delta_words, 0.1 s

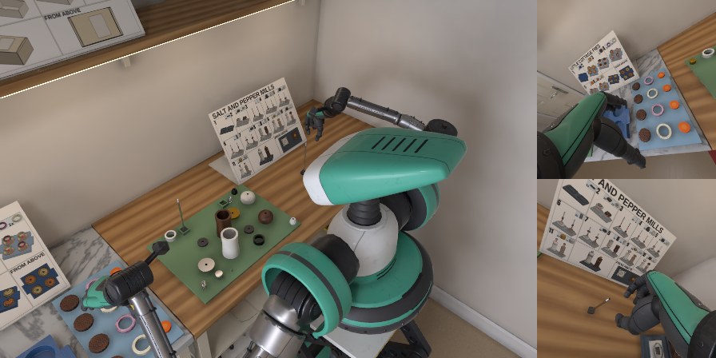R 170 850 1244, -2 100 -2, -55 1 84, 21, tips 15 22 124, 16 71 125, 6 44 74, -10 40 66, -21 39 59. L -334 798 481, 0 100 0, 88 0 -47, 96, tips 15 12 123, 21 -106 124, 4 -106 125, -13 -107 122, -28 -104 102. Base. Camera 1037, 0 65 76, 100 0 0

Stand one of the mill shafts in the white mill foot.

R right 9 down 13 away 6 tipnear 5 cw 3 tipleft 7 close 1t500499500i500500500m500500500r500500499l500500500 L right 0 B500500500
